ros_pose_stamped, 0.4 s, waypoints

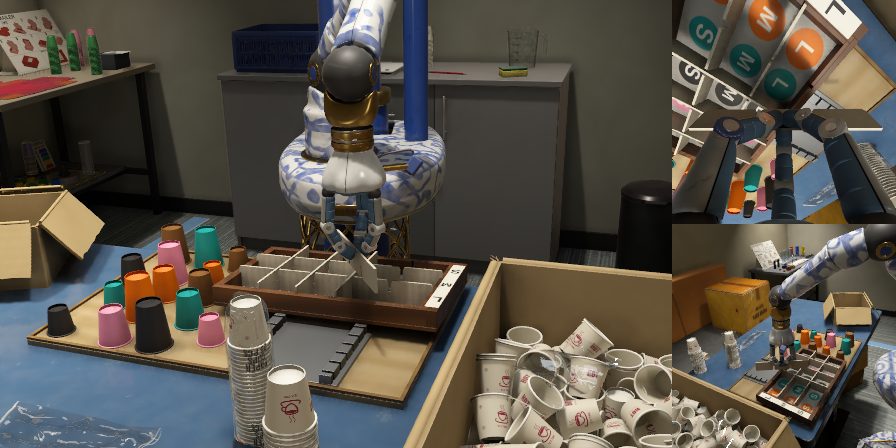R 550 93 129, 5 1 -100, 99 -14 4, 1, tips 0 -9 145, 6 2 146, -9 5 146. Base. Camera 1575 227 546, -93 -15 -34, -14 99 -4
pose: {position: {x: 0.5501, y: 0.0930, z: 0.1289}, orientation: {x: 0.753, y: 0.657, z: 0.021, w: 0.010}}
gripper: {position: 0.0011}
thumb: {thumb_x: 0.0000, thumb_y: -0.0088, thumb_z: 0.1454}
index: {index_x: 0.0064, index_y: 0.0022, index_z: 0.1456}
middle: {middle_x: -0.0089, middle_y: 0.0050, middle_z: 0.1462}
base: {forward: 0.0000, left: 0.0000, turn_left: 0.000}

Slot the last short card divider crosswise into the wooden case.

pose: {position: {x: 0.5085, y: 0.1295, z: 0.1250}, orientation: {x: 0.880, y: 0.475, z: 0.026, w: 0.015}}
gripper: {position: 0.0005}
thumb: {thumb_x: 0.0000, thumb_y: -0.0028, thumb_z: 0.1415}
index: {index_x: -0.0036, index_y: -0.0008, index_z: 0.1406}
middle: {middle_x: 0.0038, middle_y: -0.0012, middle_z: 0.1392}
base: {forward: 0.0000, left: -0.0001, turn_left: 0.000}
